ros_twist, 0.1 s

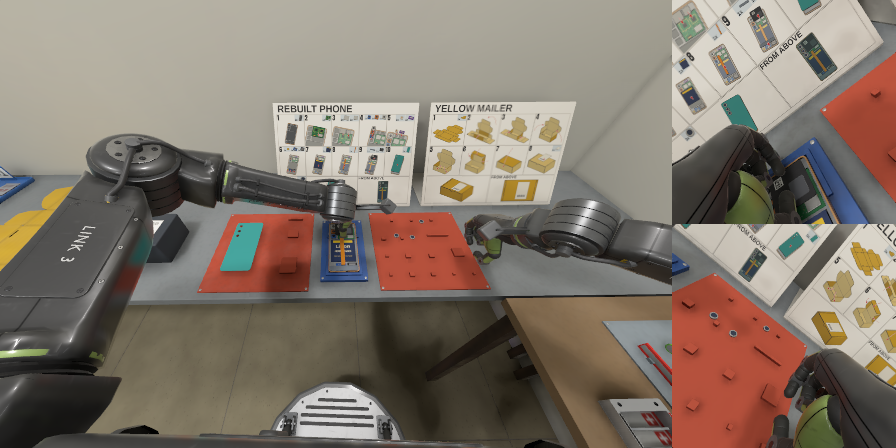R 426 -310 63, 0 0 -100, 100 4 0, 10, tips 17 30 106, 18 65 107, 6 43 75, -10 40 66, -21 39 59. L 534 -8 16, 4 0 -100, -100 -2 -4, 8, tips 17 -30 107, 18 -63 108, 6 -44 74, -9 -40 66, -21 -39 59. Base. Camera 102 0 488, 69 2 -73, 3 -100 0

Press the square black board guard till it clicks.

right_twist: {linear: {x: 0.000, y: 0.000, z: 0.000}, angular: {x: 0.00, y: 0.00, z: 0.00}}
right_gripper: {position: 0.010}
right_thumb: {thumb_x: 0.000, thumb_y: 0.000, thumb_z: 0.000}
right_index: {index_x: 0.000, index_y: 0.000, index_z: 0.000}
right_middle: {middle_x: 0.000, middle_y: 0.000, middle_z: 0.000}
right_ring: {ring_x: 0.000, ring_y: 0.000, ring_z: 0.000}
right_little: {little_x: 0.000, little_y: 0.000, little_z: 0.000}
left_twist: {linear: {x: 0.001, y: 0.001, z: -0.007}, angular: {x: 0.00, y: 0.00, z: 0.00}}
left_gripper: {position: 0.008}
left_thumb: {thumb_x: -0.002, thumb_y: -0.007, thumb_z: -0.010}
left_index: {index_x: 0.002, index_y: 0.015, index_z: -0.013}
left_middle: {middle_x: 0.000, middle_y: 0.000, middle_z: 0.000}
left_ring: {ring_x: 0.000, ring_y: 0.000, ring_z: 0.000}
left_little: {little_x: 0.000, little_y: 0.000, little_z: 0.000}
cmd_vel: {linear: {x: 0.000, y: 0.000}, angular: {z: 0.00}}
